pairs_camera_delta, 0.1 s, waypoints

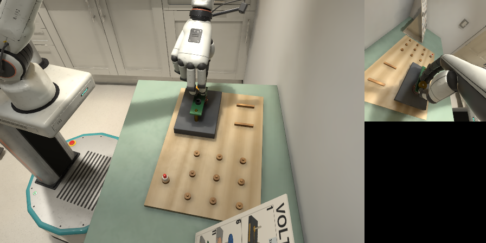R 60 -116 820, 7 65 76, -32 73 -60, 23, tips 21 44 176, 34 89 178, 9 89 178, -14 57 87, -30 57 78. Camera 670, -5 -64 -77

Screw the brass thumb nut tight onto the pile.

position x=+2 y=+1 z=+1 rotation rx=+2.0 ry=+17.9 rz=+22.0 grip=+2 thumb thumb_x=+0 thumb_y=-1 thumb_z=+0 index index_x=+0 index_y=+2 index_z=+0 middle middle_x=+0 middle_y=+1 middle_z=+0 ring ring_x=+0 ring_y=+0 ring_z=+2 little little_x=+0 little_y=-1 little_z=+2
